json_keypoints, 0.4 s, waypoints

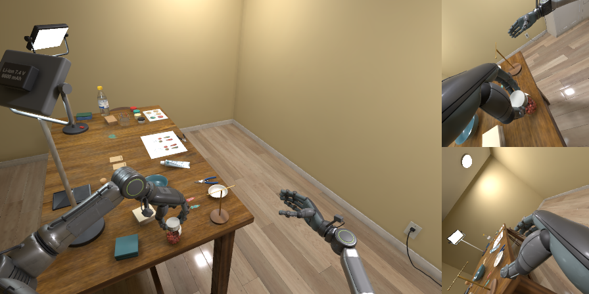R 768 93 76, 0 100 0, 100 0 0, 100, tips 18 -3 148, 25 114 149, 5 115 149, -15 115 145, -33 116 126. L 519 465 97, 0 0 -100, -79 62 0, 38, tips 19 -26 148, 28 -82 149, 8 -82 149, -12 -51 66, -26 -50 60. Camera 21 190 747, 83 20 -52, 27 -96 6
{"right": {"points": [768.4, -27.5, 76.1, 708.3, 92.5, 76.2, 828.2, 92.6, 76.5], "thumb": [17.7, -3.4, 147.9], "index": [25.1, 114.3, 149.2], "middle": [4.8, 114.6, 149.1], "ring": [-15.2, 114.8, 145.0], "little": [-33.0, 115.6, 126.0]}, "left": {"points": [518.6, 465.5, 217.4, 495.8, 483.1, 97.3, 541.7, 447.0, 97.5], "thumb": [19.2, -26.1, 148.1], "index": [27.6, -82.1, 149.0], "middle": [7.6, -82.5, 149.0], "ring": [-12.2, -51.2, 66.4], "little": [-26.2, -49.7, 60.2]}}

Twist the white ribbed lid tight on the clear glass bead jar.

{"right": {"points": [767.8, -27.9, 76.2, 707.7, 92.1, 76.4, 827.8, 92.2, 76.7], "thumb": [17.7, -3.2, 147.9], "index": [25.0, 114.5, 149.1], "middle": [4.8, 114.8, 149.0], "ring": [-15.1, 114.8, 144.9], "little": [-32.9, 116.0, 126.6]}, "left": {"points": [518.0, 465.1, 210.5, 494.8, 483.5, 90.4, 542.0, 446.3, 90.7], "thumb": [19.2, -25.2, 148.0], "index": [27.6, -83.1, 149.0], "middle": [7.6, -83.0, 149.5], "ring": [-12.4, -51.4, 65.9], "little": [-25.8, -49.7, 60.2]}}
